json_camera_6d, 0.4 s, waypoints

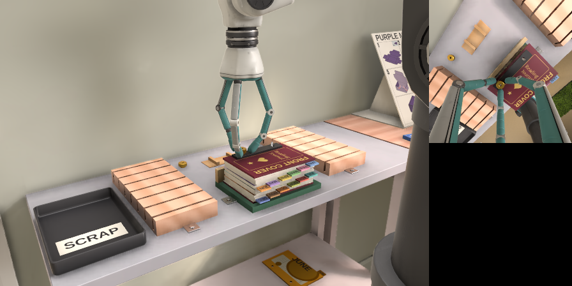R 56 11 761, 2 94 35, 68 24 -70, 25, tips 0 -19 199, 16 10 200, -16 9 200. Base. Camera 1144, -2 -94 -35
{"arm": {"position": [0.056, 0.011, 0.761], "rotation": [0.736, -0.252, 0.628, 0.676, 0.242, -0.696], "gripper": 0.025, "thumb": [0.000, -0.019, 0.199], "index": [0.016, 0.010, 0.200], "middle": [-0.016, 0.009, 0.200]}, "base": [0.000, 0.000, 0.000]}

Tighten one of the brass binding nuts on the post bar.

{"arm": {"position": [0.055, 0.010, 0.761], "rotation": [0.293, -0.339, 0.894, 0.956, 0.087, -0.280], "gripper": 0.002, "thumb": [0.000, -0.014, 0.200], "index": [0.010, 0.006, 0.200], "middle": [-0.010, 0.006, 0.200]}, "base": [0.000, 0.000, 0.000]}
